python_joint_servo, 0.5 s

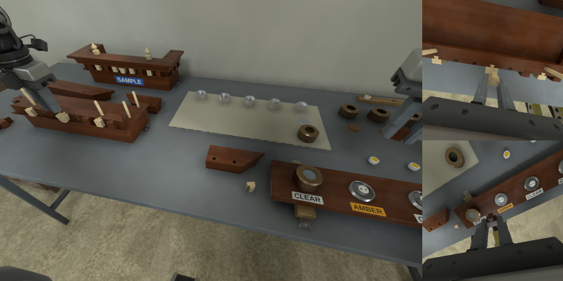R joints 119 57 -102 110 -72 96 67, 400 -250 1018, 0 0 -100, -26 -97 0, 19. L joints 113 74 -114 73 -83 91 -6, 429 534 935, 0 -1 -100, -7 -100 1, 19. Torso joints 353. Base. Head 12 46. Camera 119 17 1227, 68 14 -72, 21 -98 0
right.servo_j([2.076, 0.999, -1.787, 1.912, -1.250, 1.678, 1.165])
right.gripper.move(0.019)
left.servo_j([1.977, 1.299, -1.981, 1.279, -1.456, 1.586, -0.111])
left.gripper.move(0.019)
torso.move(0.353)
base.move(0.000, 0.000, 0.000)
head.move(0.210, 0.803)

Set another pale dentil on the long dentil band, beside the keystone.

right.servo_j([2.075, 1.000, -1.787, 1.911, -1.251, 1.678, 1.162])
right.gripper.move(0.000)
left.servo_j([1.900, 1.238, -1.979, 1.051, -1.434, 1.544, -0.221])
left.gripper.move(0.000)
